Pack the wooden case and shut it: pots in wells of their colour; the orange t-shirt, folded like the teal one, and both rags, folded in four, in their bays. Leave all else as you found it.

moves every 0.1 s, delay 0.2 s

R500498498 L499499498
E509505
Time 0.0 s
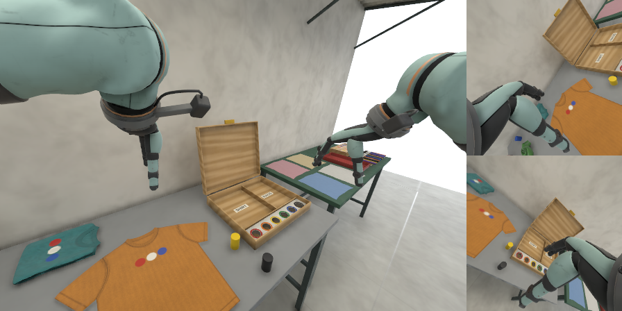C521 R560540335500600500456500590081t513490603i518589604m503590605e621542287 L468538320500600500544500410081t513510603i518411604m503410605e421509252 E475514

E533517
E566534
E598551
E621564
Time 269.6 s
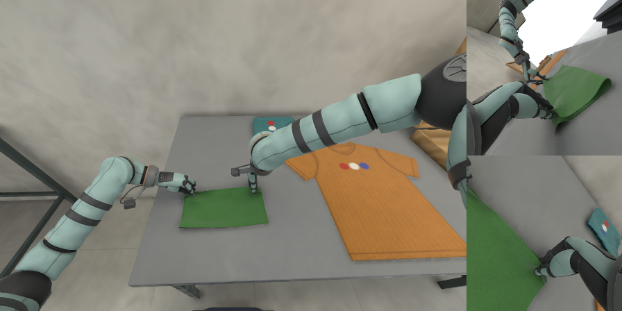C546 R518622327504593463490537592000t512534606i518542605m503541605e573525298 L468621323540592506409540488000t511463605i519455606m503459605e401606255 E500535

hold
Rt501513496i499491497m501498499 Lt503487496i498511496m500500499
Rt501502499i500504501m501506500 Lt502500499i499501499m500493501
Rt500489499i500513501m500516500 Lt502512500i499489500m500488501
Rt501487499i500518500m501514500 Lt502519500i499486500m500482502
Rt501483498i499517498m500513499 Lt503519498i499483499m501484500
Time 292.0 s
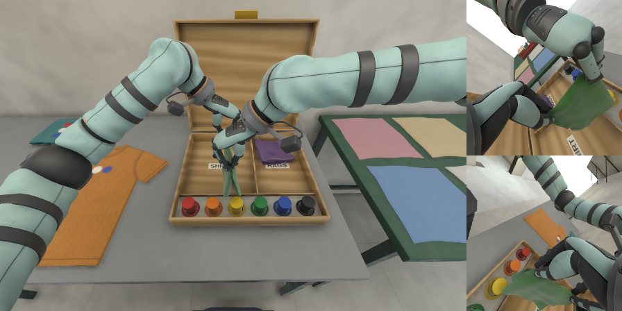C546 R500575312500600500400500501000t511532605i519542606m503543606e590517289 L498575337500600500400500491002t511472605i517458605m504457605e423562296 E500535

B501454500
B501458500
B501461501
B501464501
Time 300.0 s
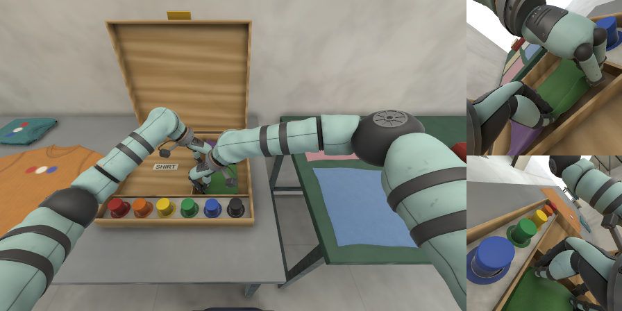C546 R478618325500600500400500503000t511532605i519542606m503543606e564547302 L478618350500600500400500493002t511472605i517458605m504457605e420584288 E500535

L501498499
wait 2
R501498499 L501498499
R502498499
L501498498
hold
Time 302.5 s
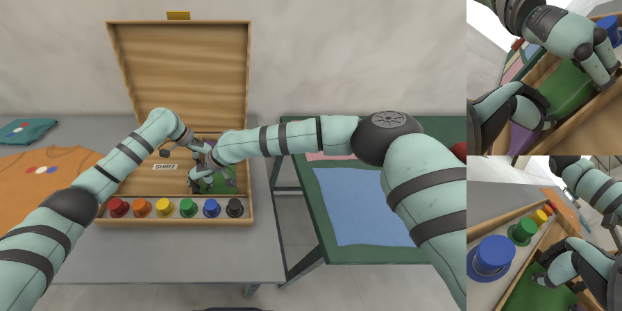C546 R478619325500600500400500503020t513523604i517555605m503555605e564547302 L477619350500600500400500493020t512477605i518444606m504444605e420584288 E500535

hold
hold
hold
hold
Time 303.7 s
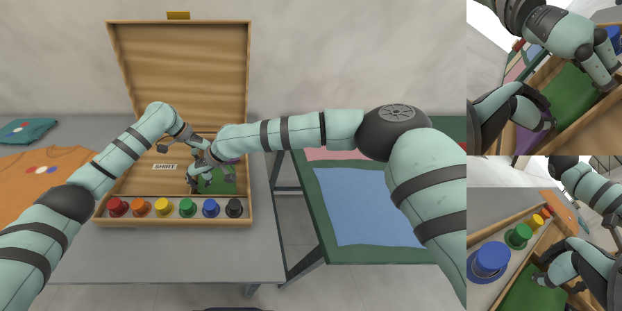C546 R477613325500600500400500503021t513523604i517555605m503557605e564543302 L477613350500600500400500493020t512477605i518444606m504444605e419581289 E500535

R500479497 L500479500
R500477497 L499477501
R501476495 L498477503
R501476493 L497478504500499500500
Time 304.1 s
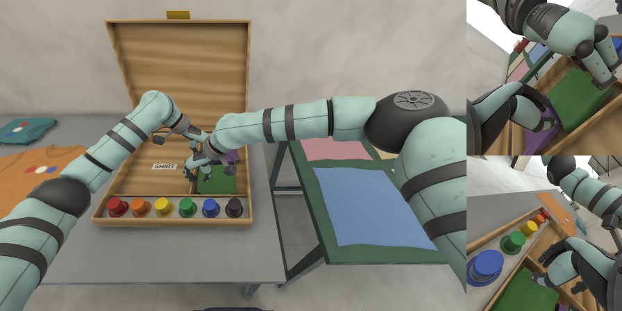C546 R477605325500600500400500503020t513523604i517555605m503556605e565538301 L477605350500600500400500493020t512477605i518444606m504444605e418577290 E500535

R500479487500499500500 L496481504
R500483481500498500500e503484496 L495484505500499500500
R500488475500497500500 L493488506500498500500
R500492469500497500500 L491492507500498500500
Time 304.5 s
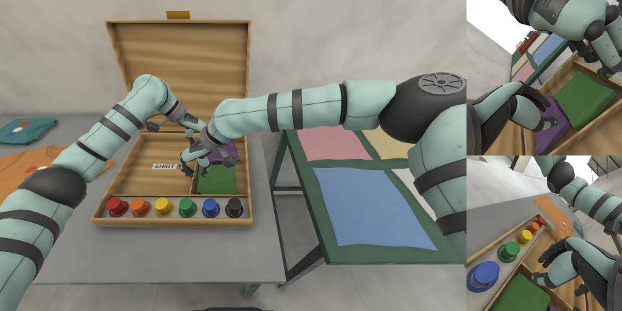C546 R477597323500600500400500503020t513523604i517555605m503556605e567531300 L475597352500600500400500492020t512477605i518444606m504444605e418571292 E500535

R500494467500496500500 L491493507500498500500
R500495466500496500500 L491494507500498500500
R500496465499496500500 L490494507501498500500
R500496465499496500500 L490494507501498500500
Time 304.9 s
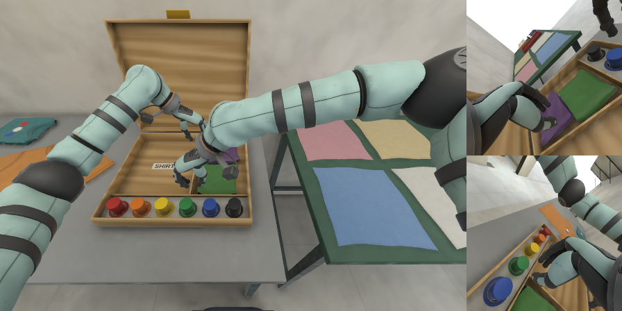C546 R477592309500600501400500497020t513523604i517555605m503556605e568524298 L471593356500600500401500489020t512477605i518444606m504444605e418568293 E500535

R500496465500496500500e494484494 L490494507500498500500
R500495465500496500500 L491494507500498501500
R500495465500496500500 L491494507500497501500
R500496465500496500500 L491495507
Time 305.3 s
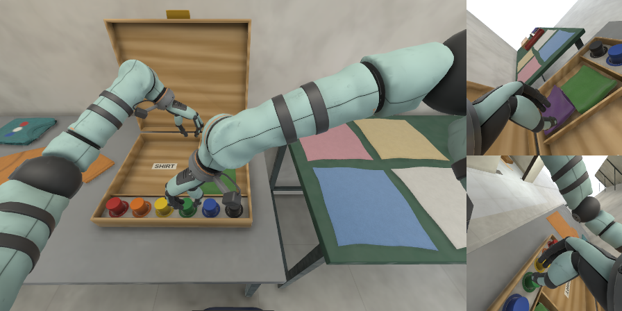C546 R477591294500600501400500491020t513523604i517555605m503556605e567516295 L467591360501600500401501487020t512477605i518444606m504444605e418566294 E500535

R500497468499496500500 L491495506501498500500
R500497471499496500500 L492495505501498500500
R500497476500497500500 L494496504
R500497482500498500500 L496496503500499500500
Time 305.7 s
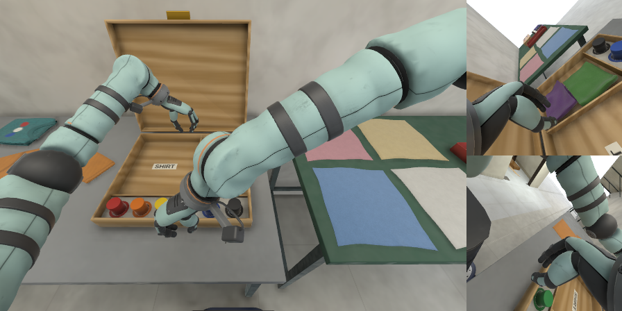C546 R477589280500600500401500485020t513523604i517555605m503556605e563509292 L462590364500600500401500483020t512477605i518444606m504444605e419563295 E500535

R500498490e495496497
R501499496e499500500
hold
hold
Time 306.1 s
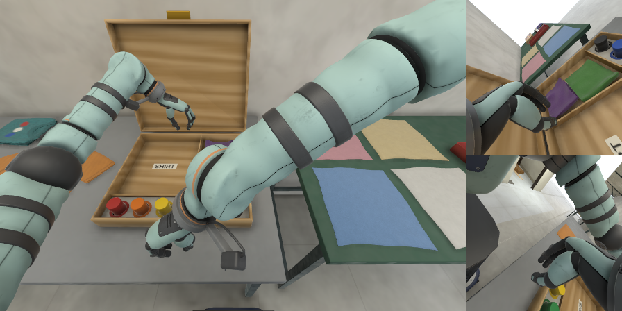C546 R477589273500600500402500482020t513523604i517555605m503556605e559504289 L460589365500600500402500482020t512477605i518444606m504444605e420562295 E500535

B500502500
R501499498 B500507499
B499514497
B499521496
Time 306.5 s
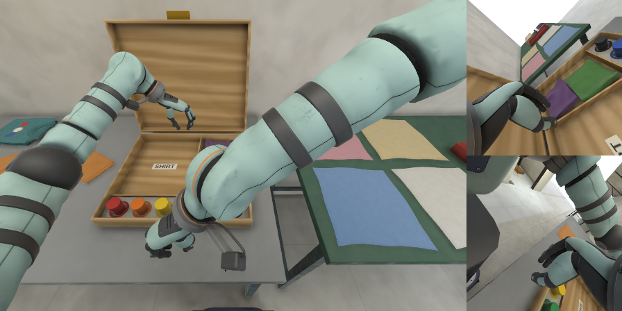C546 R477589273500600500402500482020t513523604i517555605m503556605e559504289 L460589365500600500402500482020t512477605i518444606m504444605e420562295 E500535

B499529495
B499536494
B499542493
B498547492
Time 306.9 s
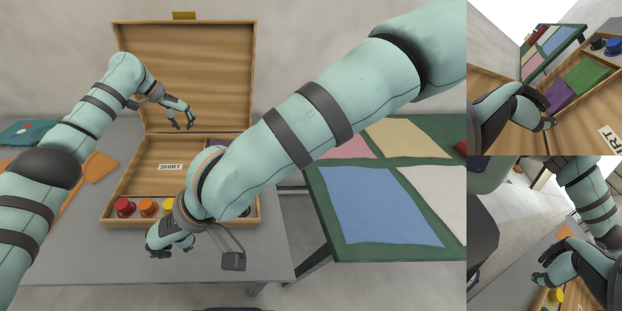C546 R477589272499600500402500482020t513523604i517555605m503556605e558504289 L460588365500600500402500482020t512477605i518444606m504444605e419562295 E500535

B498553490
B498558489
B498562489
L498499499 B498564489
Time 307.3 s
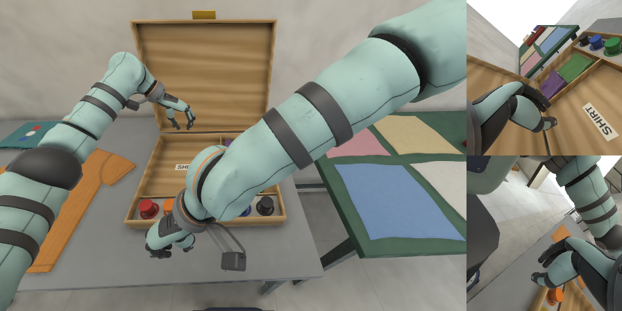C546 R477589272500600500402500482020t513523604i517555605m503556605e559504289 L460589365500600500402500482020t512477605i518444606m504444605e419562295 E500535

B498567488
B498569488
B498570488
B498570488
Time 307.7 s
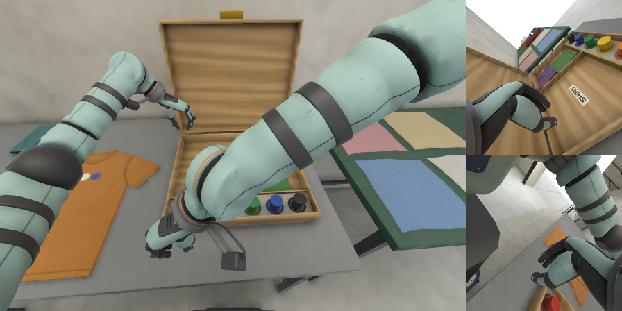C546 R477589273500600500402500482020t513523604i517555605m503556605e559504289 L460589365500600500402500482020t512477605i518444606m504444605e420562295 E500535

B498569488
B498568488
B498566488
B499562489
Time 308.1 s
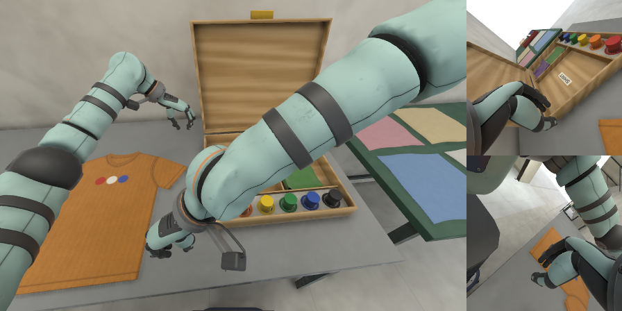C546 R477589273500600500402500482020t513523604i517555605m503556605e560504289 L460589365500600500402500482020t512477605i518444606m504444605e420562295 E500535

B499559490
B498555490
B498549491
B499543492
